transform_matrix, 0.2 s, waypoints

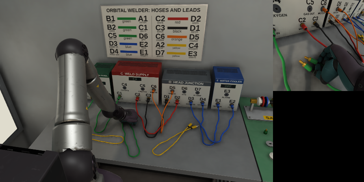R 623 22 -3, 32 25 -91, 61 -79 0, 0, tips 18 34 106, 19 54 107, 6 44 71, -10 40 63, -21 39 57. Base. Camera -269 -260 761, 83 21 -53, 21 -98 -5
matrix: 0.726 0.607 0.323 0.623 0.553 -0.795 0.249 0.022 0.408 -0.002 -0.913 -0.003; gripper: 0.000; thumb: 0.018 0.034 0.106; index: 0.019 0.054 0.107; middle: 0.006 0.044 0.071; ring: -0.010 0.040 0.063; little: -0.021 0.039 0.057
base: 0.000 0.000 0.000

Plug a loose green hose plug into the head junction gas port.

matrix: 0.726 0.606 0.325 0.623 0.554 -0.796 0.246 0.021 0.407 0.002 -0.913 0.013; thumb: 0.018 0.039 0.104; index: 0.020 0.051 0.106; middle: 0.006 0.044 0.069; ring: -0.010 0.040 0.060; little: -0.020 0.039 0.055
